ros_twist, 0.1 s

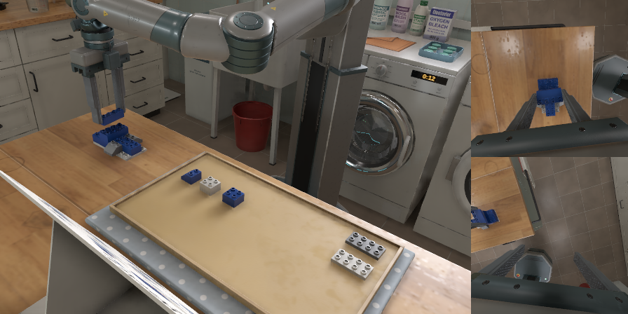R 655 -151 1113, 0 0 -100, 0 -100 0, 128. L 709 174 945, -1 0 -100, -87 -50 1, 63. Base. Camera 848 1099 1390, -40 -75 -53, -89 45 4

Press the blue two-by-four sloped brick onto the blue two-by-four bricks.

right_twist: {linear: {x: 0.001, y: -0.005, z: -0.001}, angular: {x: 0.00, y: 0.00, z: 0.00}}
right_gripper: {position: 0.128}
left_twist: {linear: {x: 0.007, y: -0.012, z: -0.075}, angular: {x: 0.00, y: 0.00, z: 0.00}}
left_gripper: {position: 0.050}
cmd_vel: {linear: {x: 0.000, y: 0.000}, angular: {z: 0.00}}
